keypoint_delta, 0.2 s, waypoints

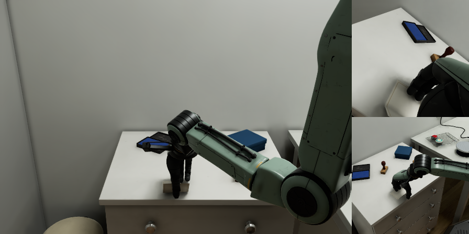R -3 604 932, -1 100 -5, -1 5 100, 67, tips 20 13 148, 27 99 150, 5 99 150, -16 99 146. Camera 630, 0 38 92, 100 1 0

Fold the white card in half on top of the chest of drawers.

R502508502505500496495500505t500500500i500501500m500500500r500500500
